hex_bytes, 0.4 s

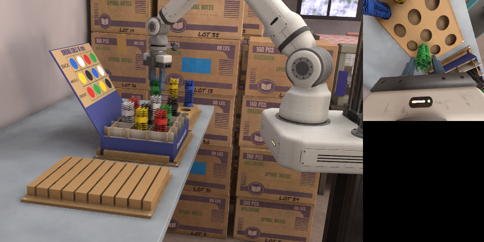R -85 304 1536, 0 100 0, 76 0 -65, 42. Base. Camera 447, 1 28 96, 100 -4 0

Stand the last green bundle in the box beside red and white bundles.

7FD7FB792800800800B00800800800
